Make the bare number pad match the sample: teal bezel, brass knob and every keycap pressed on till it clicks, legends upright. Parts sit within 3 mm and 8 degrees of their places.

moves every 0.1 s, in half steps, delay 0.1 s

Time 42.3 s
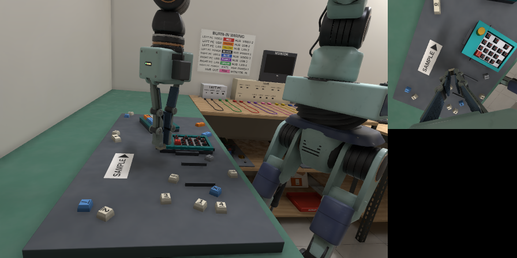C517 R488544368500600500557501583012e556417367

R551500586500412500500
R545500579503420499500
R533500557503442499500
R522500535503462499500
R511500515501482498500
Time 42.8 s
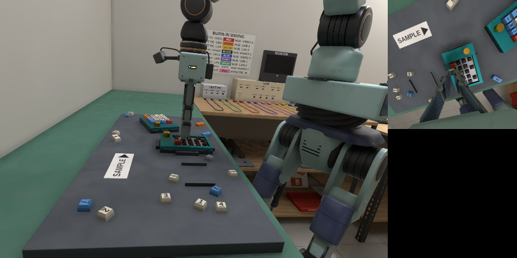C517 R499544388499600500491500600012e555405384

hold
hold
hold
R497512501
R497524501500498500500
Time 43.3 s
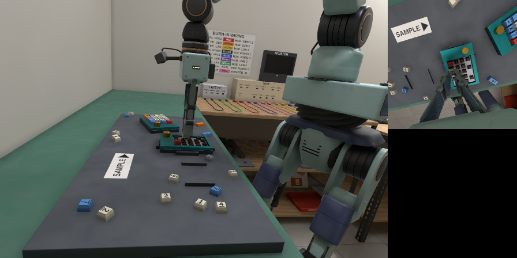C517 R500544389500600500486500599012e555404385

R498524499
R498518499
R500516500
R500518500
hold
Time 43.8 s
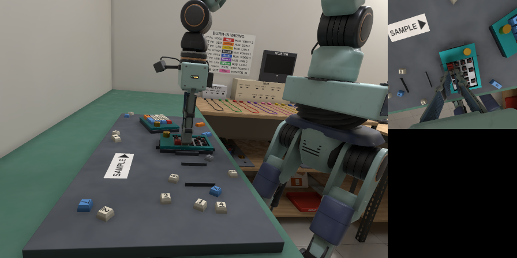C517 R500549389500600500485500599012e551407385

hold
R500506500
R500500500500500500510
R500498500500500500507
hold
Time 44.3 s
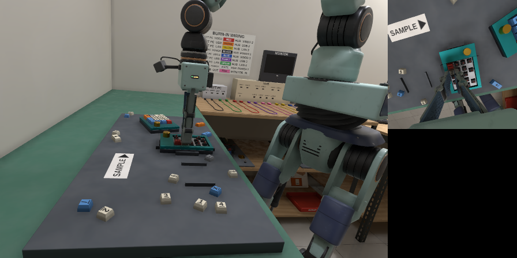C517 R500549389500600500485500599015e551407385

hold
R500498500
R500490500
R502484494500506500500
R509486473500522500503
R515494448500540500500
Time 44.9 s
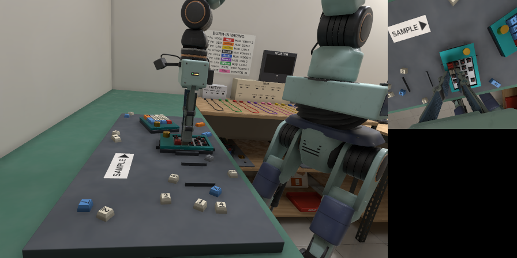C517 R500547389500600500487500599020e553406385

R523498419501564498500
R529500393501582498500e555522413
R531500383500590500500
R533500384500592500500
R532500381500594500500
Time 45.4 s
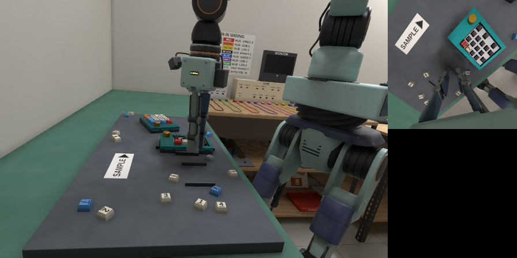C517 R507546362500600500555500583023e569411363

R531502383500592500500
R531508387500590500500
R528514395498584499500
R521516422498564499500e537544457
R514514450498542499500
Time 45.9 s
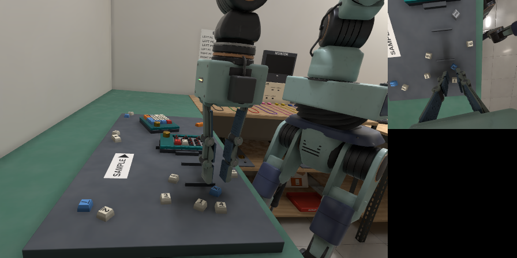C517 R515547334500600501597500524023e582421349

R505508476500520500500
hold
hold
hold
R498512499
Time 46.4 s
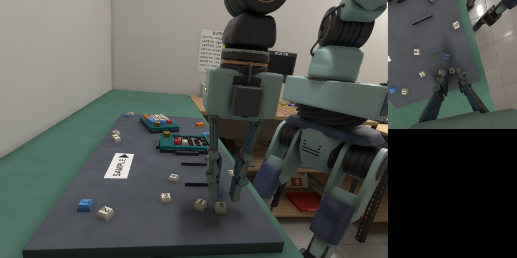C517 R517549328500600501600500504023e585426345

R497524497
R499524497
R500514500499498502478
R500506500
R500502500498500499500
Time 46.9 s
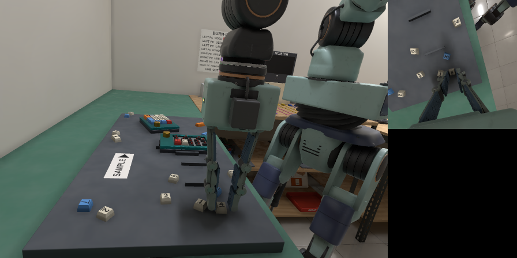C517 R517554327500600500600500505023e584428344

hold
hold
hold
R500498500
R499484502
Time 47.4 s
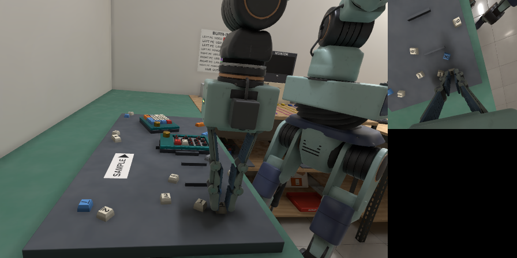C517 R517554327500600500600500505013e584428344

R500468506500496500500
R496458526500480500500
R491456553500460500500
R484470586500436500500
R479490608502418501500
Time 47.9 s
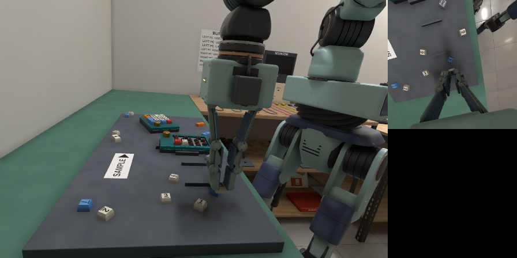C517 R516546333500600499598500520013e583420349

R477500618502410501500
R477500618502408501500e443462565
R479500619501406498500e443468570
R479500619501408498500
R479500615502412501500
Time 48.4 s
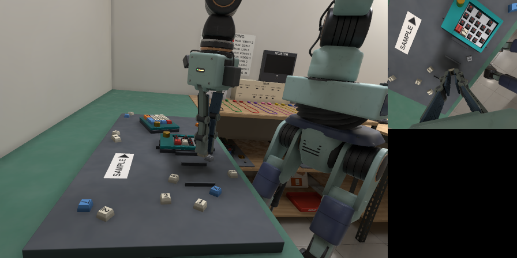C517 R510544364500600500551500586012e568408367

R480498606502418501500
R484500580502436501500
R490500550500458500500
R497500523500480500500
hold
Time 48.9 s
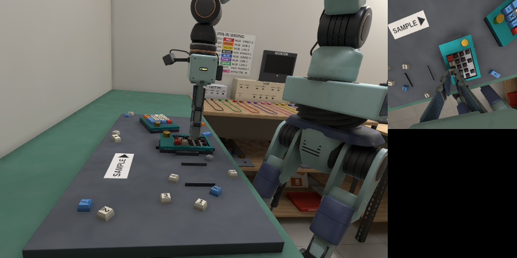C517 R505544389500600500488501599012e557402385

hold
hold
R498512499
R498522499500498500500
R498522499
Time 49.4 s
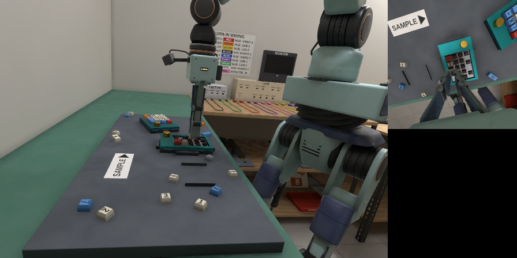C517 R505545390500600500486500599012e556403385

R500518500
R500518500
R500518500
R500516500
hold
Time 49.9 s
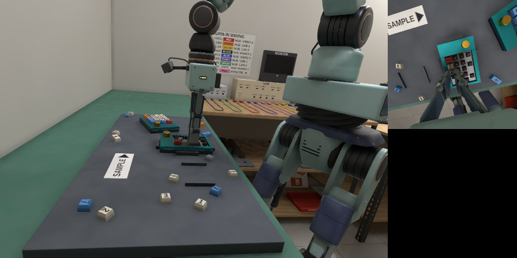C517 R505549390500600500485500599012e553405385

hold
R500508500
R500500500501500498510
R500498500501500498507
hold
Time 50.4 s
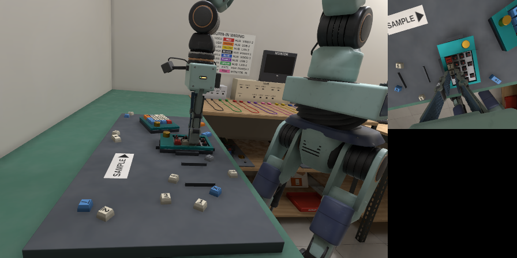C517 R505549390501600500485500599018e554405385

hold
hold
R499492497499504502500
R499484491499510502507
R503484471500530500500
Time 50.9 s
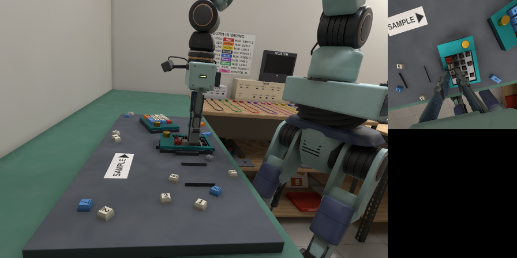C517 R504548389500600500487500599020e554405385

R503492450501552498500
R504498426501574498500
R504500411500590500500e542528418
R505500405500596500500
R505502405500598500500
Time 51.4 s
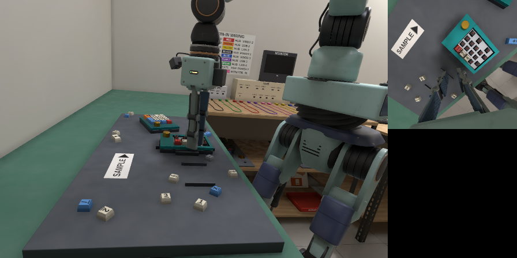C517 R506546372500600500547500588027e562408371

R505502405500600500500
R505500405500598500500
R505500405498598499500
R505502403498600499500
R505508409500596500500e539556447
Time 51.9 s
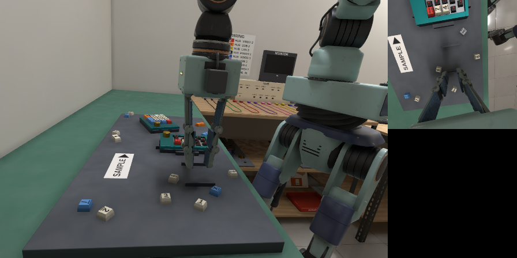C517 R507546345500600500599500515027e575419353

R505514415500586500500e532558453
R502516438498564499500e519544469
R500514463497540501500e509528482
R500508485499520502500e503512493
hold
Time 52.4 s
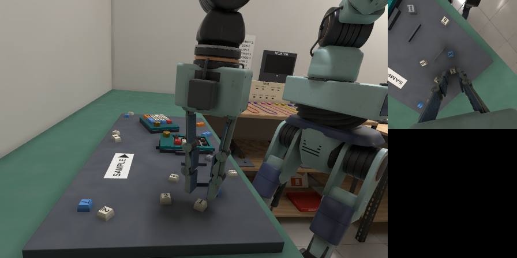C517 R508549328500600500590500456027e582432342

R500500500
hold
R500502500
R498514499
R496524498
R498522499
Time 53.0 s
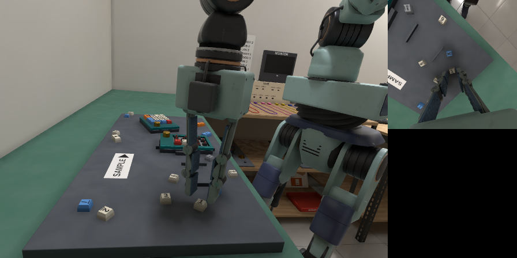C517 R508551328500600500590500456027e582433342

R500514500500498500474
R500506500
hold
hold
hold
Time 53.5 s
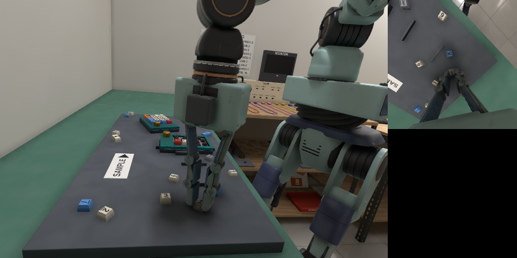C517 R508554328500600500590500456014e580435341

hold
R500498500
R500484500
R500468504500496500500
R502456522500480500500
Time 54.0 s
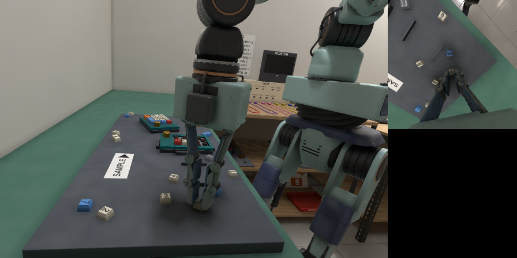C517 R508553328500600500590500456013e581434342

R502454542500458500500
R502470568500432500500
R503490588501414498500e474448543
R504500601501402498500e466448551
R504500601500400500500e462450556
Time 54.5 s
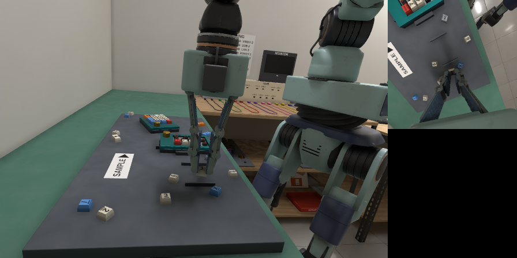C517 R508544342500600500600500503013e579420350

R504500601502398501500
R503500598502400501500
R503500598502398501500
R503498598500400500500
R504500595501404498500
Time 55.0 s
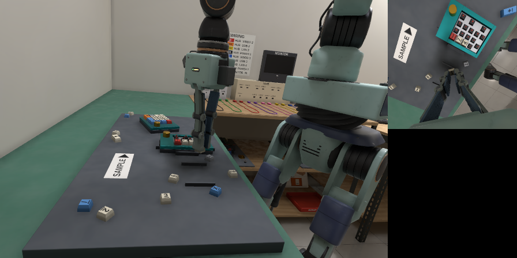C517 R509544369500600500555500583013e567407368

R503500588503410499500
R502500568502432501500
R500500541500458500500
R501500518500478500500
hold
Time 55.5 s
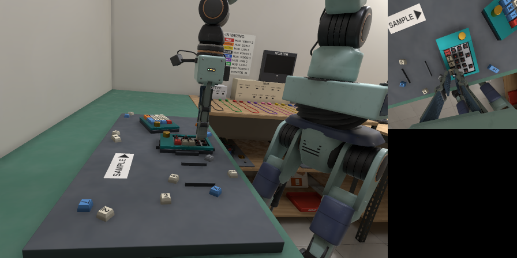C517 R509544390500600500489500599013e559401385

hold
R500500500
R499502502
R499512502
R500522500500498500500
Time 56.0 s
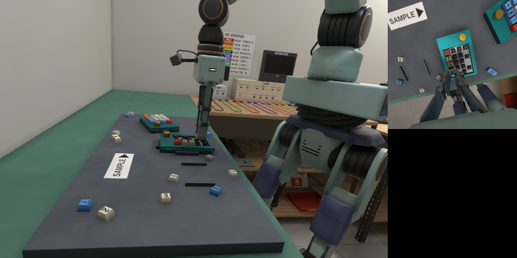C517 R509544390500600500486500599013e559401386

R501522498
R500518500
R498518499
R500518500
R500514500
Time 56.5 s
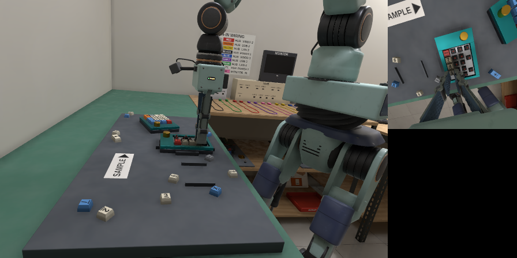C517 R509549390500600500485500599013e555403385

hold
hold
R500508500
R500500500500500500510
R500500500500500500506
hold
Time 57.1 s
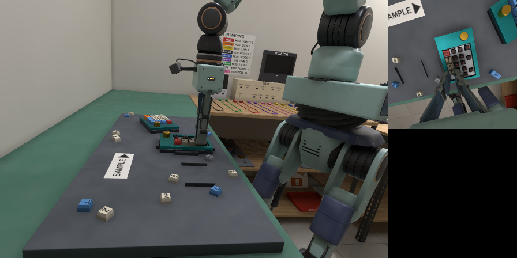C517 R509549390500600500485500599014e555403386

R500498500
R500496500
R500490500
R500484494500502500507
R504484474500512500500
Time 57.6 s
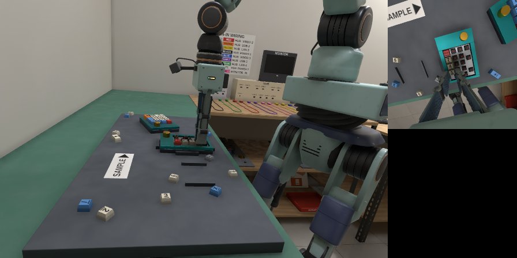C517 R509548390500600500485500599020e557402386

R507492447500522500500
R509498415501532498500e536514435
R514500391501542498500
R516500377500548500500
R515502379500548500500
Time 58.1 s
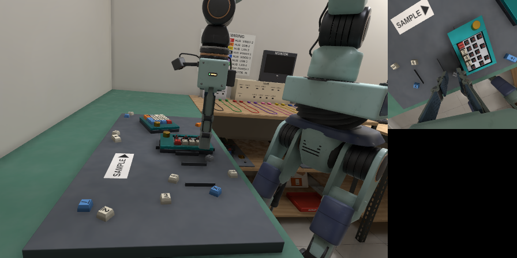C517 R511546373501600500509500600027e564405373

R515508385500546500500
R514514393500542500500
R509516419500530500500
R506514448497520501500
R504508476497510501500
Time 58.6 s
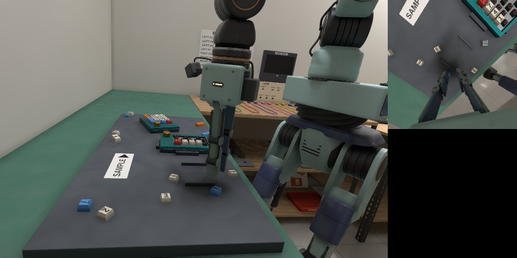C517 R516548344501600501546499589027e575414357

hold
hold
hold
R498514499
R497526497
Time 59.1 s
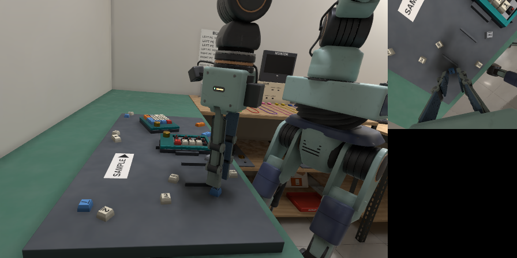C517 R516549340500600500550500586027e576415355

R497524497
R498512499500500500474
R500504500
hold
hold
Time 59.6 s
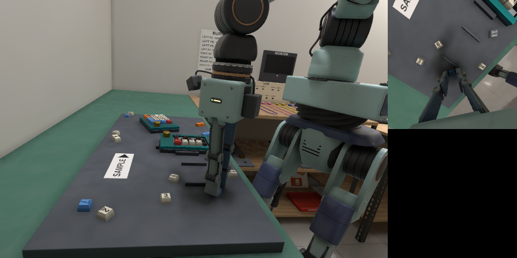C517 R516554340500600500550500586019e573418354

hold
hold
R500498500
R499486502
R498468506
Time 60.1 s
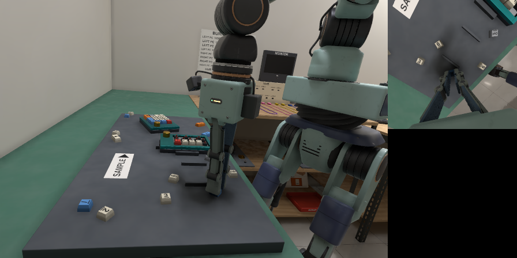C517 R516554340500600500550500586013e573418354

R493454523500492500500e512472518
R483450547500484500500
R471466577500474500500
R461486601500468500500
R458498608501464498500
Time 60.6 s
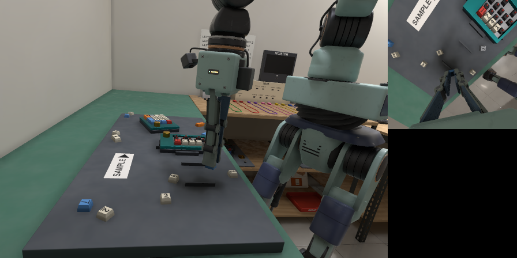C517 R512543350500600500540500592013e573410361

R456500612503462499500
R456500612502464501500
R459502611500464500500
R460502609500464500500
R461502599499466502500e460502550
